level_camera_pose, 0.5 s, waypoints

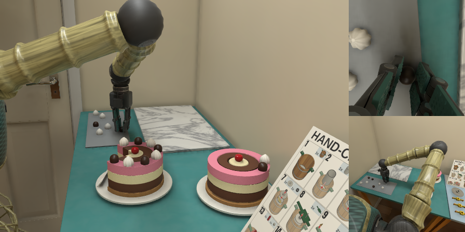R -209 459 1226, -1 100 0, 98 0 -18, 22. Camera 481, 1 32 95, 100 -2 0
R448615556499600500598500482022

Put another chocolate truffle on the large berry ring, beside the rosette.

R481604526499600500600501494018
